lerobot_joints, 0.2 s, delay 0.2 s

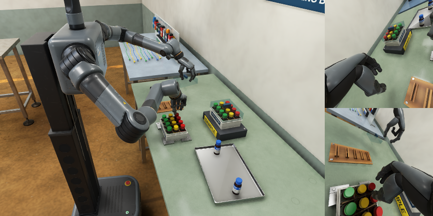R joints 39 46 -67 116 37 -51 25, 485 7 116, 2 0 -100, 59 81 1, 33, tips 17 23 124, 26 72 125, 6 72 125, -13 40 62. L joints 29 71 -42 112 59 -47 21, 586 259 178, 0 -1 -100, -90 44 -1, 36, tips 17 -21 123, 26 -73 124, 6 -73 125, -13 -40 67. Torso joints 806. Base. Camera 298 -980 797, 9 83 -56, 99 -11 -1
{"right_j1.pos": 38.7, "right_j2.pos": 45.8, "right_j3.pos": -66.9, "right_j4.pos": 116.1, "right_j5.pos": 36.6, "right_j6.pos": -51.1, "right_j7.pos": 25.5, "right_grip.pos": 34, "right_thumb_x.pos": 16.6, "right_thumb_y.pos": 22.6, "right_thumb_z.pos": 123.7, "right_index_x.pos": 25.8, "right_index_y.pos": 71.9, "right_index_z.pos": 124.5, "right_middle_x.pos": 5.6, "right_middle_y.pos": 71.6, "right_middle_z.pos": 124.7, "right_ring_x.pos": -13.2, "right_ring_y.pos": 40.5, "right_ring_z.pos": 62.0, "left_j1.pos": 28.5, "left_j2.pos": 71.3, "left_j3.pos": -42.2, "left_j4.pos": 111.6, "left_j5.pos": 59.2, "left_j6.pos": -46.9, "left_j7.pos": 20.6, "left_grip.pos": 37, "left_thumb_x.pos": 16.5, "left_thumb_y.pos": -20.8, "left_thumb_z.pos": 123.3, "left_index_x.pos": 25.9, "left_index_y.pos": -72.8, "left_index_z.pos": 124.3, "left_middle_x.pos": 5.6, "left_middle_y.pos": -73.3, "left_middle_z.pos": 124.7, "left_ring_x.pos": -13.1, "left_ring_y.pos": -40.3, "left_ring_z.pos": 66.5, "t1.pos": 805.8, "forward.pos": 0.0, "left.pos": 0.0, "turn_left.pos": 0.0}

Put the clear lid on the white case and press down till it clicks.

{"right_j1.pos": 46.7, "right_j2.pos": 59.6, "right_j3.pos": -63.6, "right_j4.pos": 115.6, "right_j5.pos": 70.8, "right_j6.pos": -45.9, "right_j7.pos": -5.3, "right_grip.pos": 35, "right_thumb_x.pos": 16.7, "right_thumb_y.pos": 22.0, "right_thumb_z.pos": 123.6, "right_index_x.pos": 25.4, "right_index_y.pos": 72.1, "right_index_z.pos": 124.5, "right_middle_x.pos": 5.6, "right_middle_y.pos": 72.0, "right_middle_z.pos": 124.7, "right_ring_x.pos": -13.3, "right_ring_y.pos": 40.0, "right_ring_z.pos": 66.0, "left_j1.pos": 24.7, "left_j2.pos": 72.5, "left_j3.pos": -41.1, "left_j4.pos": 101.6, "left_j5.pos": 55.0, "left_j6.pos": -42.9, "left_j7.pos": 28.7, "left_grip.pos": 37, "left_thumb_x.pos": 16.6, "left_thumb_y.pos": -20.6, "left_thumb_z.pos": 123.3, "left_index_x.pos": 26.2, "left_index_y.pos": -72.9, "left_index_z.pos": 124.3, "left_middle_x.pos": 5.6, "left_middle_y.pos": -73.4, "left_middle_z.pos": 124.6, "left_ring_x.pos": -13.3, "left_ring_y.pos": -40.4, "left_ring_z.pos": 65.9, "t1.pos": 805.7, "forward.pos": 0.0, "left.pos": 0.0, "turn_left.pos": 0.0}
